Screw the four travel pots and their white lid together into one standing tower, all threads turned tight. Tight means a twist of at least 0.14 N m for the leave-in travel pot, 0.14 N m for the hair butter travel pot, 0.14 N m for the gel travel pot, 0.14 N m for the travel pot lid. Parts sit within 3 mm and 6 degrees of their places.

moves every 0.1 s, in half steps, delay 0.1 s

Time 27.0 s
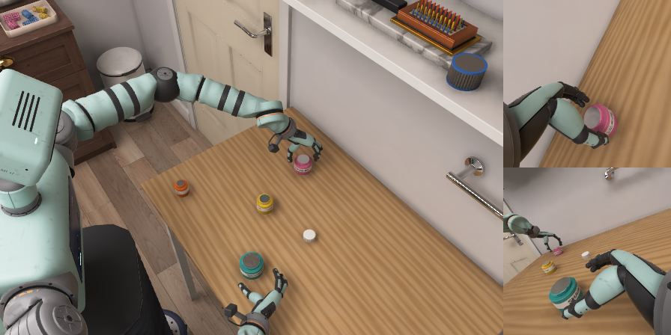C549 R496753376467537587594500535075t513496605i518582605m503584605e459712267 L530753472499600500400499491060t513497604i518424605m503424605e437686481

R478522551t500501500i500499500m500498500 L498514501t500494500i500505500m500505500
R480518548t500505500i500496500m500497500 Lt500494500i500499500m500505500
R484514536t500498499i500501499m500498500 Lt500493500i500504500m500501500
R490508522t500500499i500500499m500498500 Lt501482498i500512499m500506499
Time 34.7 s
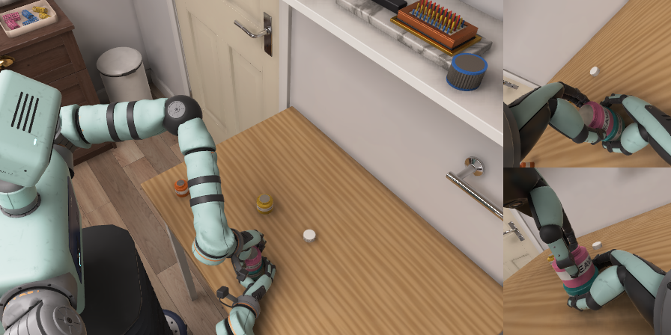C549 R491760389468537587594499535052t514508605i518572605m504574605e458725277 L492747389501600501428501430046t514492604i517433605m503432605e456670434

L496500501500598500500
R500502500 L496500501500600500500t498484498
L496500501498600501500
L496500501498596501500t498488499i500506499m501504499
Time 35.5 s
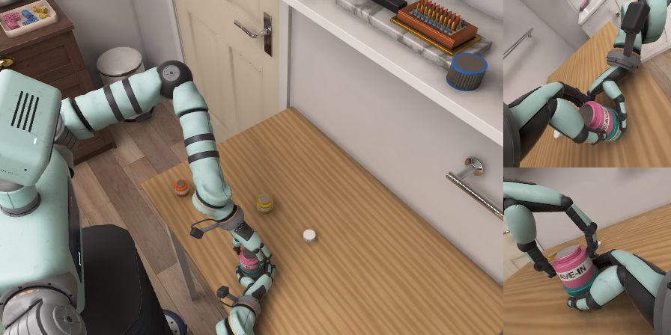C549 R491760389468537587594499535052t514508605i518572605m504573605e458725277 L491747388501600501415500553049t514493604i518431605m503431605e450666461

Lt500502500i500498500m501498500
Lt500505500i500493500m500494500
Lt499503500m500495500
Li500496500
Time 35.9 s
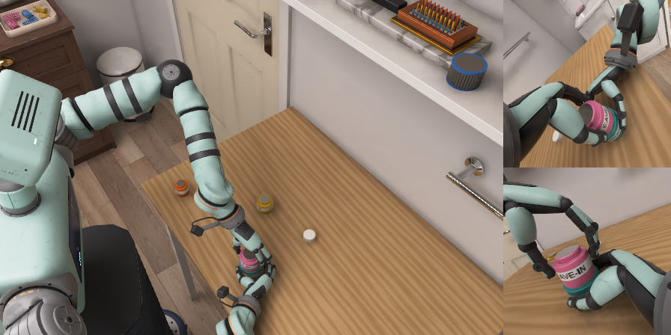C549 R491760389468537587594499535052t514508605i518572605m504573605e458725277 L491748389500600500417500555057t514496604i518427606m503427605e449666462

L498496501500482500500t499500500
L500498500500444500500
L500498500500416500500
L500498500500402500500
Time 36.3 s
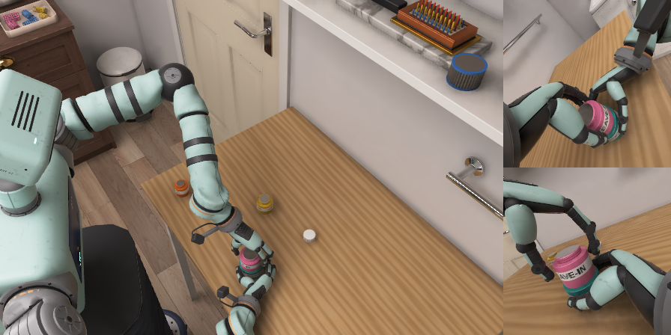C549 R491760389468537587594499535052t514508605i518572605m504573605e458725277 L491748389500600500404500530060t513497604i518424606m503425605e450667460

L500498500500398500500
L501498502502400499500
L499498503502400499500
L499496503502398499500
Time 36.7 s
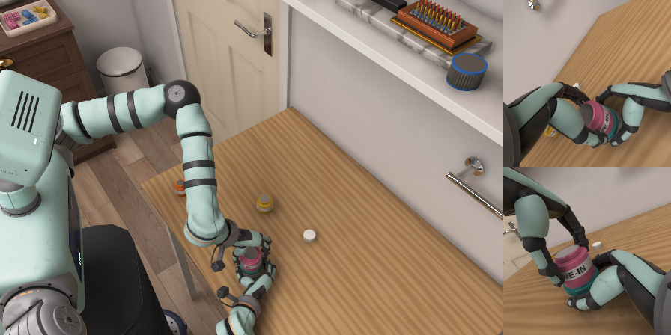C549 R491760389468537587594499535052t514508605i518572605m504573605e458725277 L492748389499600499411499455060t513497604i518424606m503425605e455668445

L499496503502398499500
L497498503502398499500
L496498501502398499500
L496498501502398499500e498538448
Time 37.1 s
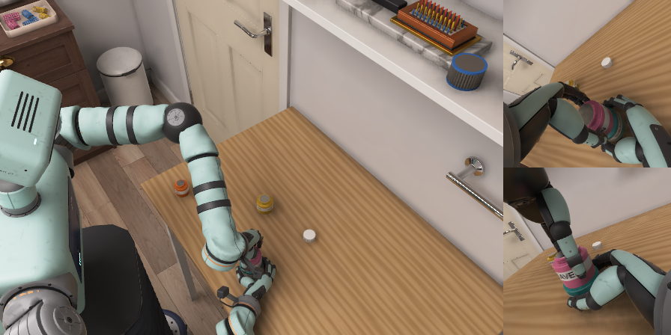C549 R491760389468537587594499535052t514508605i518572605m504573605e458725277 L492748389500600500469500405060t513497604i518424606m503425605e456671429

L497498503500400500500
L497498503500402500500
L497498503500402500500
L497498503500400500500
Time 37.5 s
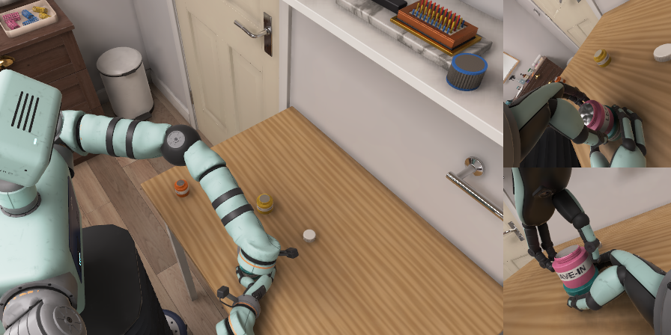C549 R491760389468537587594499535052t514508605i518572605m504573605e458725277 L492748389500600500545500411060t513497604i518424606m503425605e456678419

L497498503500400500500
L496498501500402500500
L494498502500402500500
L494498502500400500500e502542558
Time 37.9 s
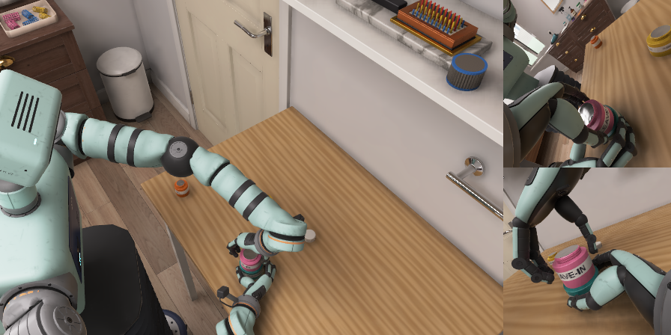C549 R491760389468537587594499535052t514508605i518572605m504573605e458725277 L491748389500600500595500468060t513497604i518424606m503425605e455685417

L495498504500400500500
L497498503499402498500
L498498501499400498500
L498496501499400498500e464586579
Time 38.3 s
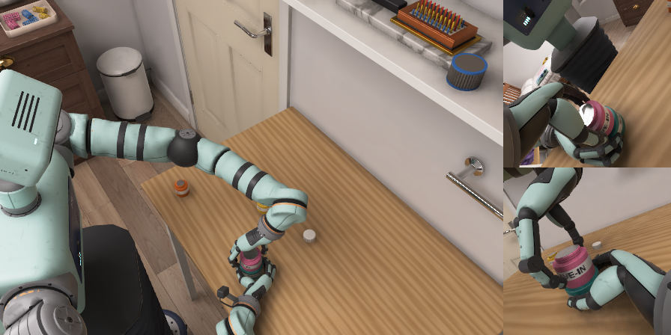C549 R491760389468537587594499535052t514508605i518572605m504573605e458725277 L491748389500600501590500543060t513497604i518424606m503425605e454696434

L498496501499406498500t500494500i500504500m500505500
L499498503497422499500
L498498501497446499500t500494500i500504500m500505500
L498496501499476498500t500495500i500504500m500505500
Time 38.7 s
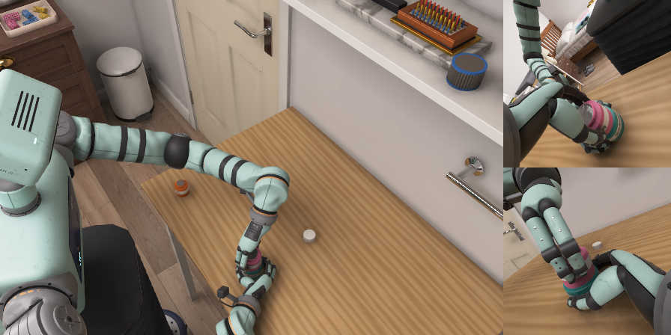C549 R491760389468537587594499535052t514508605i518572605m504573605e458725277 L491748389500600500545500589052t513493604i518428606m503429605e446713448

L500496500500494500500t500500501i500504500m500505500
Lt500501500i500505500m500500499
L498498501t500497500i500501500m500501500
L498498501500520500500t500490499i500502499m500502499
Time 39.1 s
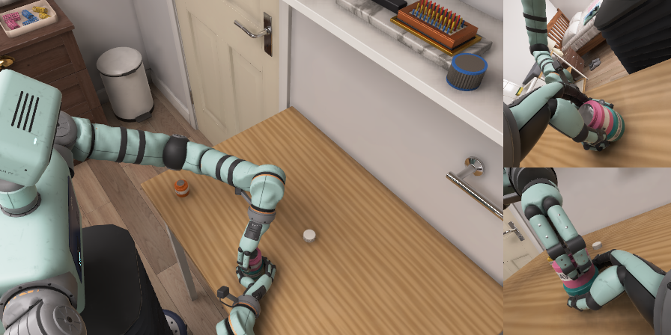C549 R491760389468537587594499535052t514508605i518572605m504573605e458725277 L491747389500600501539500592050t513493605i518431606m503431605e444716449

L499498503500556500500t501485499i500505500m500504500
L498498501500584500500t501484498i500508499m500505499
L498498501500594500500t500485498i499509499m500506499
L498498501500598500500
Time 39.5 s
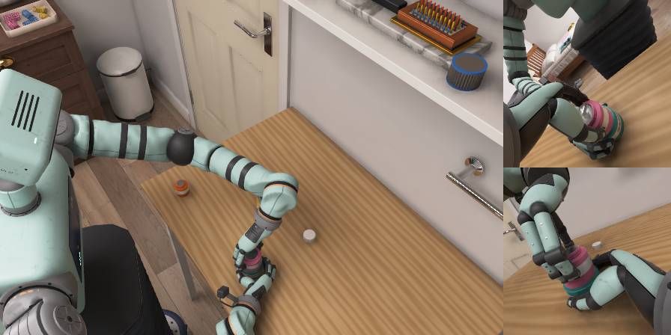C549 R491760389468537587594499535052t514508605i518572605m504573605e458725277 L491748389500600500577500564047t513491604i518432605m503431605e450706444

L498498501500600500500
L498498501500598500500
L498496501500598500500
L498496501501600497500
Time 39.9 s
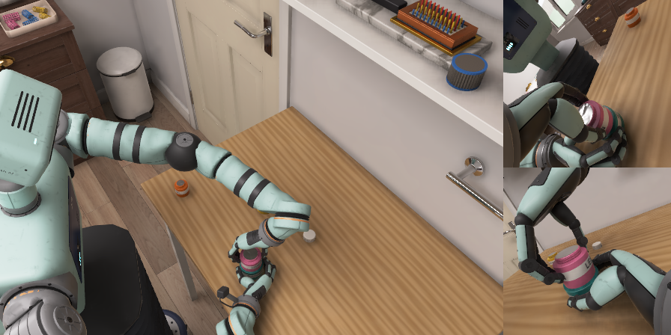C549 R491760389468537587594499535052t514508605i518572605m504573605e458725277 L491748390500600500600500494046t513491604i517432605m503432605e455690426

Rt499531493m501489499 L497498499501600497500
L496498501502600499500e500474481
L496498501502600499500
L498498501500600500500
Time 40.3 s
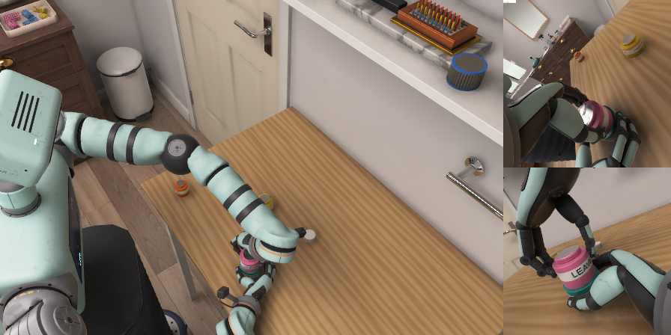C549 R491760389468537587594499535052t514508605i518572605m505573605e458725277 L492748390500600500568500427046t514491604i517432605m503432605e455683417

R498502501498500501500 L498498501500600500500t498485498e505472522
L496498501500598500500
L496498501500598500500
L496498499500598500500
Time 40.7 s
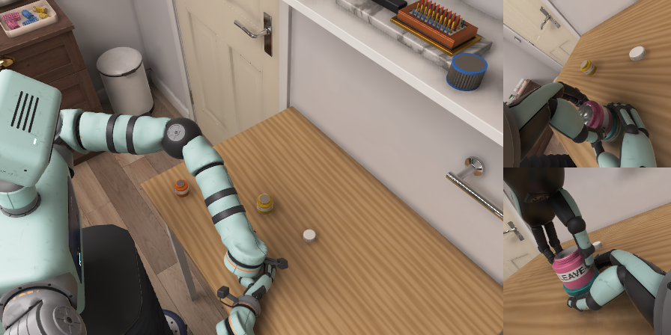C549 R491760389467537587594500535052t514508605i519572605m505573605e458724277 L492748389500600500498500400047t513491604i517432605m503432605e456676422

L497498499500598500500e501476550
L498498501500598500500
L496498501500598500500
L496498501500598500500e492488574
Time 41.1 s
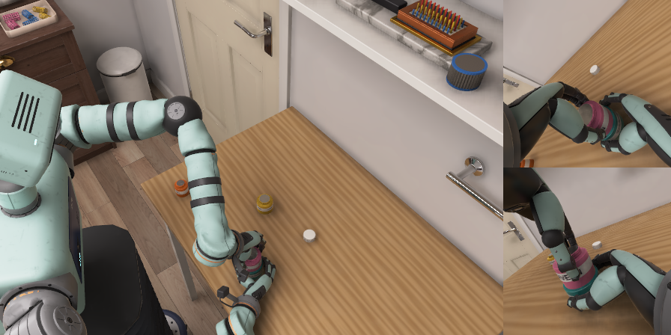C549 R491760389467537587594500535052t514508605i519572605m505573605e458725277 L492748389500600501430501429047t513491604i517432605m503432605e456669433

L496498501498600501500
L496498501498600501500
L496498501498598501500
L496498501498594501500t497485499i500507500
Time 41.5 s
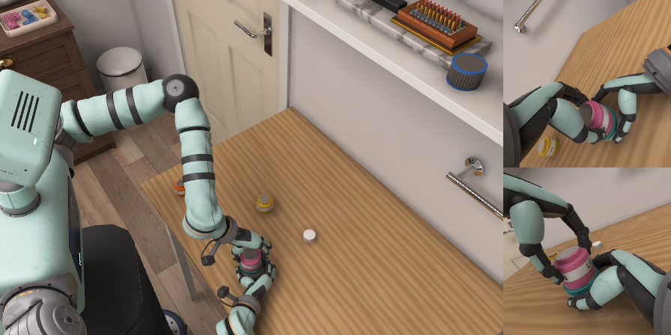C549 R491760389467537587594500535052t514508605i519572605m505573605e458724277 L492748389500600501400500497046t513491604i517432605m503432605e454667449

L496498501498584501500
L496496501498566501500
L499496503498542501500
L500498500498522501500t494486498i501509499m502506499
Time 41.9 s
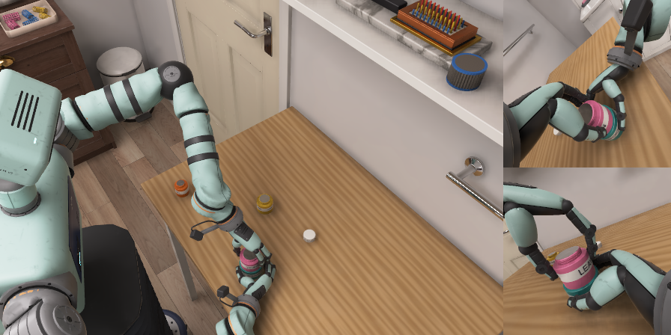C549 R491760389468537587594500535052t514508605i519572605m505573605e458725277 L491748389500600501414500551046t515490605i517431606m502431605e450666460

L500498500498510501500
Lt491486497
hold
hold
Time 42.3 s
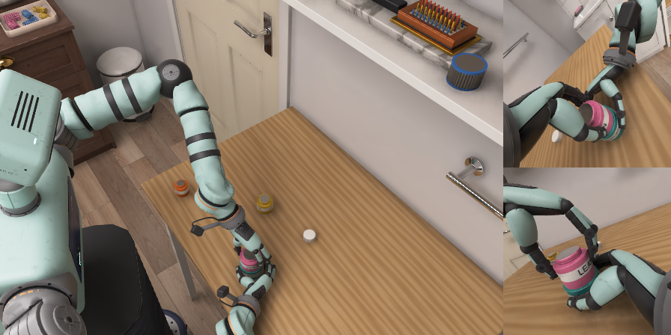C549 R491760389468537587594500535052t514508605i519572605m505573605e458725277 L491748389500600501417500556046t514490605i518432605m503431605e449666461

L498498501498496501500t496492500i500504500m501503500
L498496501499490498500t501499500i500501500m500501500
Lt502501500i500499500m500499500
L498492501500496500500t502501500i500498500m500498500
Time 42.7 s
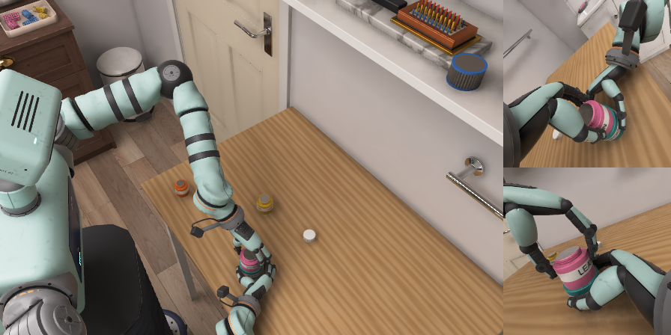C549 R491760389468537587594500535052t514508605i519572605m505573605e458725277 L491748389501600500415500552048t514492605i519431606m503431605e449666461

L498478501498480501500t501501500i500498500m500498500
Rt500531493m499488499 L497466499500458500500t500502500i500497500m500497500
L497460499501430502500t500504500i500496500m500497500
L498462501500406500500t499503500m500497500
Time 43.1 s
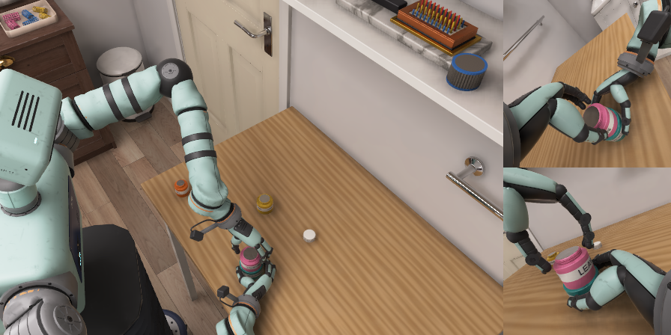C549 R491760389468537587594500535052t514508605i519572605m505573605e458725277 L491743389500600500405500530053t515494605i519428606m503428605e450664460

L499474504502396499500i499498500
L500488513502394499500t498500500
L505494534502394499500
L511496560502394499500
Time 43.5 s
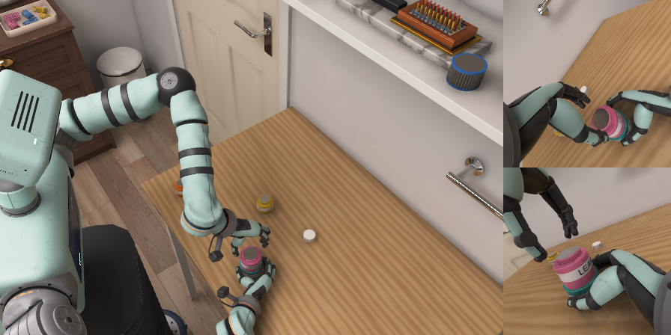C549 R491760389468537587594499535052t514508605i519572605m504573606e458725277 L492739391500600500411500454057t514496605i518426606m503426605e453660445

L516498589502394499500
L520500611502392499500e502522518
L522504623500392500500
L523508625500394500500
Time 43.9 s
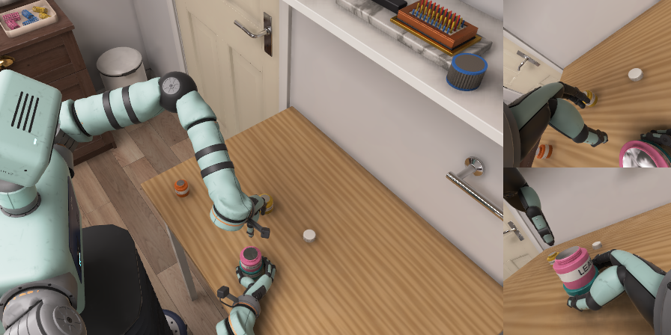C549 R491760389468537587594499535052t514508605i519572605m504573606e458725277 L496739411500600500473500404057t513496605i518426606m503426605e454662444

R498502501 L519518614503396501500
L515528594503402501500
L510524564502424499500
L506516538502452499500
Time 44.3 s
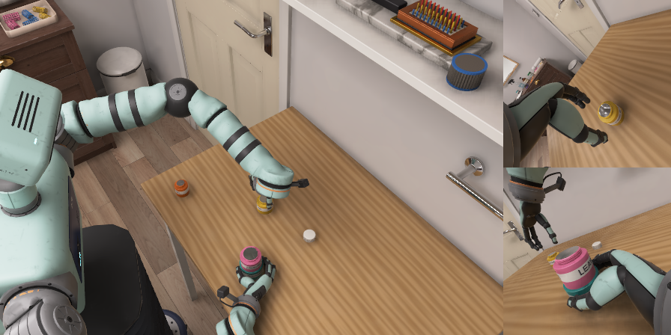C549 R491760389468537587594500535052t514508605i519572605m504573606e458725277 L500744434500600500547500412057t513496605i518426606m503426605e454670449

L502506518502476499500
hold
L496498501
hold
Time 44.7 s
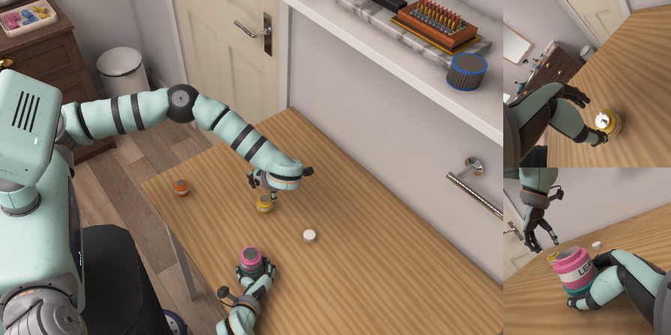C549 R491760389468537587594499535052t514508605i519572605m504573606e458725277 L501745437500600501561501421057t513496605i518426606m503426605e455674448

L498500501
L499508503
L499520503
L501536502
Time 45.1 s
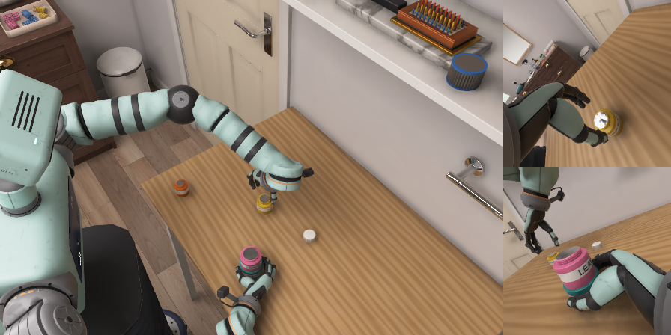C549 R491760389468537587594499535052t514508605i519572605m504573606e458725277 L501747438500600501561501421057t513496605i518426606m503426605e455674448

L501548502t500497500i500502500m500503500
L498540501t500495500i500504500m500505500
L496526499i500504500m500505500
L496512501499500498500t500496500i500504500m500505500
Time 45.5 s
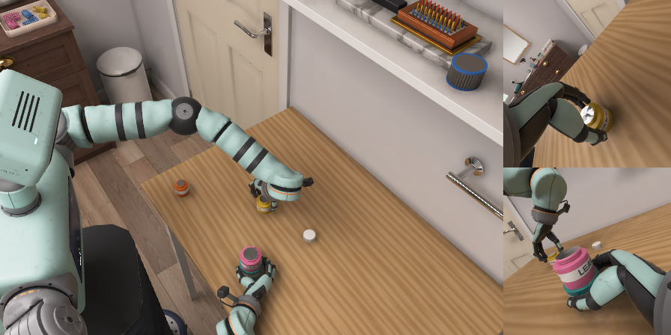C549 R491760389468537587594500535052t514508605i519572605m504573606e458725277 L501756438500600501561501421051t513493605i518428606m503429605e455681446

Lt500496500i500504500m500505500
Lt500496500i500505500m500505500
Lt500496500i500505500m500505500
Lt500501500i500505500m500501500
